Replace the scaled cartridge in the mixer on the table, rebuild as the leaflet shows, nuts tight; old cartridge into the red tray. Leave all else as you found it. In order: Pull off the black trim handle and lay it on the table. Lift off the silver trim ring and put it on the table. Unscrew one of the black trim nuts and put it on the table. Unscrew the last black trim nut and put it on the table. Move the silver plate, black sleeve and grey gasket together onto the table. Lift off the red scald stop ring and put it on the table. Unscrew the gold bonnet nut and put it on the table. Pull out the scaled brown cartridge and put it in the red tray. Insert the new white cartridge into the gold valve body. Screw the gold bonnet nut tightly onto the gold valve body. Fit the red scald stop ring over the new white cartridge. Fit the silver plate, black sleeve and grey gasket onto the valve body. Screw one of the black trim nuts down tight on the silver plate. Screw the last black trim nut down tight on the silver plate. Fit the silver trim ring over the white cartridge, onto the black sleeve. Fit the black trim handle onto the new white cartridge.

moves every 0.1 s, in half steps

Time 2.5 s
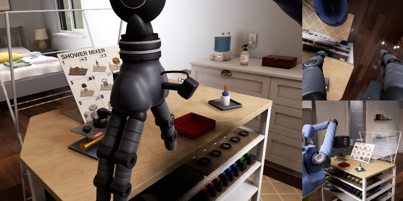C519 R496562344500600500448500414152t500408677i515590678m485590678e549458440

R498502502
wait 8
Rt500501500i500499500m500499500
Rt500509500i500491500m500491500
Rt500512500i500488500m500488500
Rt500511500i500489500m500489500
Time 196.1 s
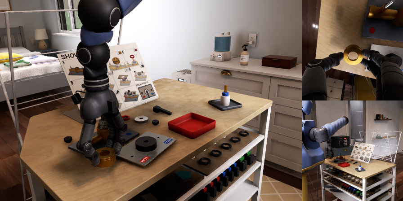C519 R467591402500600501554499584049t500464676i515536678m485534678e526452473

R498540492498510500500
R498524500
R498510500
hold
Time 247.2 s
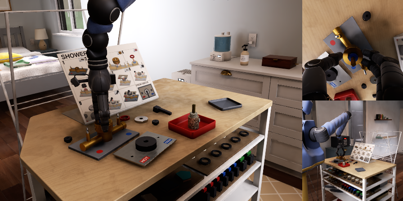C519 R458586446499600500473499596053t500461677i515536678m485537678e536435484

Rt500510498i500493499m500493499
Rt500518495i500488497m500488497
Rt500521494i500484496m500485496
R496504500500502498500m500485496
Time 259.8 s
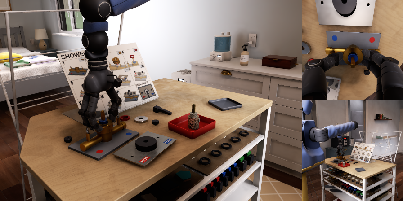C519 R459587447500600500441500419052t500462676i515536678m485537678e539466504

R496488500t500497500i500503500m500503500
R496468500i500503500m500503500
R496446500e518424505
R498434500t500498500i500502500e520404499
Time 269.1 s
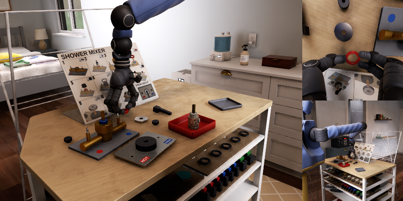C519 R470595490497600495442494419030t500472658i515524660m485525661e561467531

R478428433t500506498i500495498m500494497e497432484
R477428423
R475434419t500507497i500494497m500493497
R473446411
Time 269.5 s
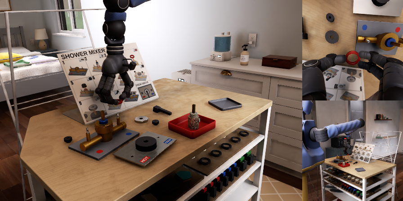C519 R466579475497600496442494419030t500472658i515524660m485525660e556458524

R471456403e475454459
R471472401e471462455
R471486407e471472457
R476500425
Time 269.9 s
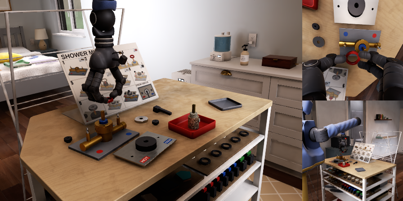C519 R460572455497600496442495419030t500472658i515524660m485525660e547454513

R482512445
R489532470500498500500
R494548488
R496552498
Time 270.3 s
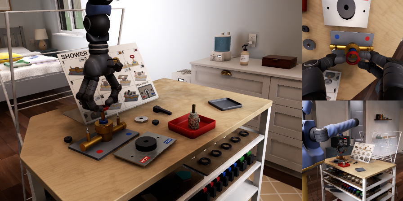C519 R459577447497600496443495418030t500472658i515524660m485525660e543458508

R496542500
R496526498
hold
hold
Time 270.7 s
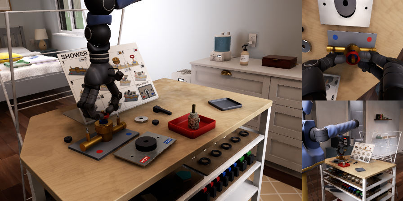C519 R458582447497600496443495418030t500472658i515524660m485525660e542461508

hold
hold
R496508500
R496514498
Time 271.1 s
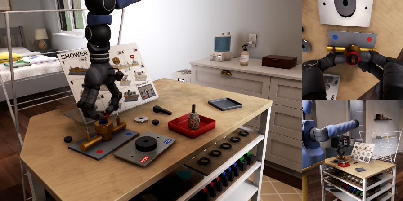C519 R458583447497600496443495418030t500472658i515524660m485525660e542462508

R496516498
R496514498i500493497m500492496
R496514498
R496514498
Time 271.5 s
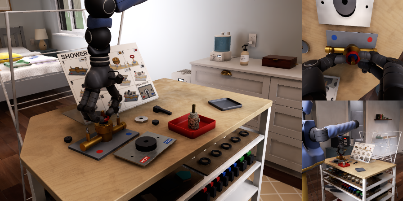C519 R458585447497600496443495418030t500472658i515524660m485525660e542463508

R496514500
R496516500
R496516500e510482508
R496514498
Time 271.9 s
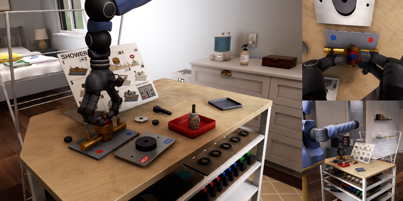C519 R458587447497600496443495418030t500472658i515524660m485525660e541464508

hold
R496504500
R496504500
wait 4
R496504500500502500500t500507498i500494498m500493497
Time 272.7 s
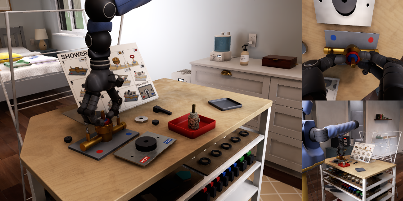C519 R458587447497600496443495418030t500472658i515524660m485525660e541464507

Rt500503499i500497499m500497499
Rt500499500i500501500m500501500
R498502498t500498500i500502500m500502500
R498488498t500497500i500503500m500503500
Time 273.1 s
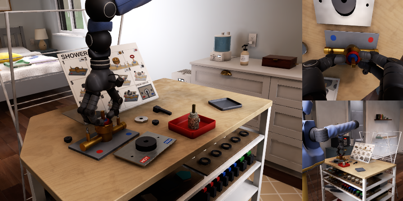C519 R458587447497600496442495419032t500471658i515525661m485526660e541464508

R496468500t500495500i500505500m500504500
R496444500t500497500i500506500m500505500
R496432500
R496440498
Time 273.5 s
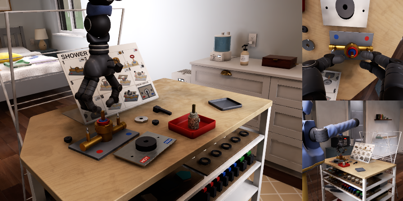C519 R458574447496600496442494419041t500467658i515531661m485531661e543458509

R496462500500498498500e518450507
R494484500
R494498500
hold
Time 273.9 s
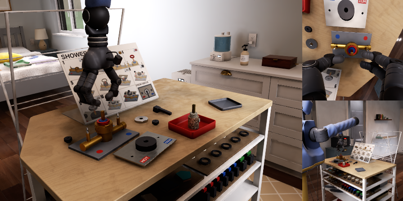C519 R458570447497600496443495418042t500467658i515531661m485531661e544454508

hold
hold
Rt500494507i500507506m500507506
Rt500478517i500525516m500525516
Rt500456519i500546518m500546518
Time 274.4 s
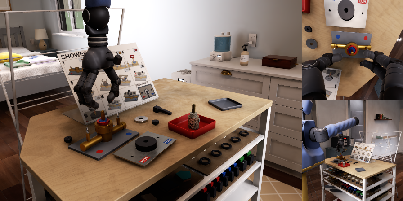C519 R458570447497600496443495418069t500455670i515546672m485546672e544453508

Rt500454513i500550511m500551511
Rt500462502
Ri500517498m500517498
Rt500491498i500505499
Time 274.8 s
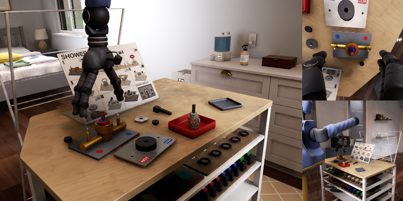C519 R458570447497600496443495418152t500410677i515589678m485590678e544454508

Rt500497499
R498502498t500504500i500496500m500496500
R504498496t500512500i500488500m500488500
R514494492i500488500m500488500
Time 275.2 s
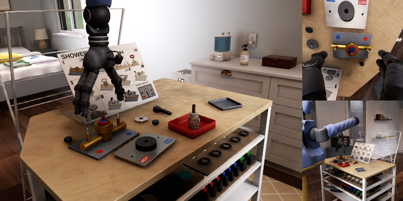C519 R459569446497600496443495418144t500416677i515582679m485582678e544453508

R533496483t500510499i500489499m500489499
R551504476502500498500t500508500i500489500m500489500
R559524470i500489500m500488500
R563542468502500496500t500506500i500488500m500487500e517496521
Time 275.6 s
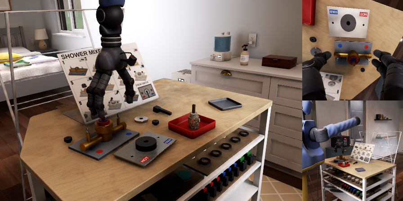C519 R471571441497600497443496418120t500426677i515569678m485568678e547453512

R569560468t500506500i500488500m500488500e513506518
R573566466502500496500t500507499i500488500m500488500e509514516
R573566464t500508499i500488500m500488500e509520518
R565560468t500508500i500488500m500488500e506520512
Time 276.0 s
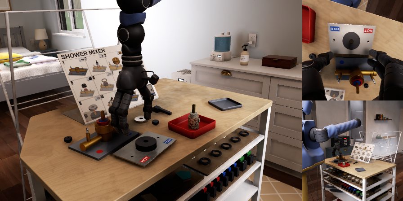C519 R487584434499600498442498418097t500434676i515555678m485554678e547459514

R549546476502500498500t500509500i500490500m500495500e504510508
R533534483t500510500i500495500m500495500e500502500
R514518490t500510500i500496500m500496500
Rt500510500i500498500
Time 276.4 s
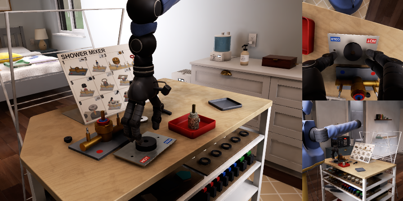C519 R493589432499600499442499418079t500446677i515547678m485548678e547463515

Rt500499500i500498500m500498500
Rt500503500i500495500m500495500
Rt500501500i500499500m500499500
Rt500507500i500497500m500496500
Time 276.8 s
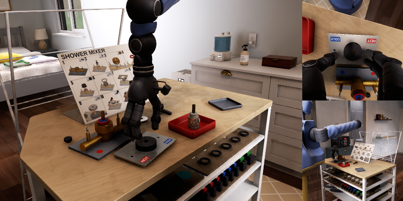C519 R493589432499600499442499418073t500449677i515544678m485545678e547463515

Rt500503500i500502500m500502500
Rt500503500
Rm500502500
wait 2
R498506500
